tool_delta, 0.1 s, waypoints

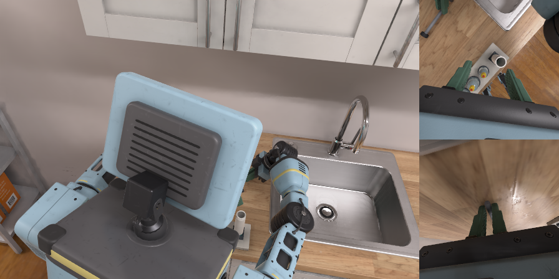R 175 1024 821, -57 82 10, -16 1 -99, 12. L 97 819 593, 27 96 9, 32 0 -95, 64. Base. Camera 1040, 2 70 71, 100 -2 0

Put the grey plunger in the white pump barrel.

R500500503500500502488 L441373506509487459500 B500500500
